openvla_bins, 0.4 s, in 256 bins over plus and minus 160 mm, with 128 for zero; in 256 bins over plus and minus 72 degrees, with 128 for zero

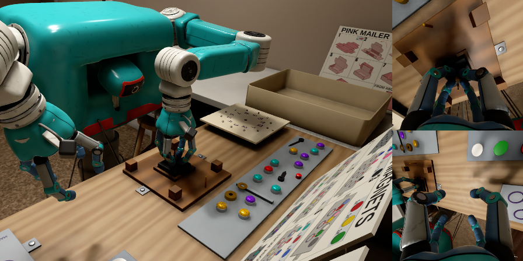R -189 64 472, 21 68 70, -97 21 9, 63, tips 0 -38 123, 39 0 123, 0 39 123, -39 0 123. L -48 64 699, -5 89 45, -39 40 -83, 15, tips 0 13 122, 14 0 122, 0 -15 122, -16 0 122. Base. Camera 419, 6 -89 -46

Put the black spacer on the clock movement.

128 128 128 128 128 128 83 128 134 128 120 128 127 128 121 127 136 128 127 128 128 128 128 128 128 203 128 170 133 175 128 134 128 81 135 81 128 135 128 128 128
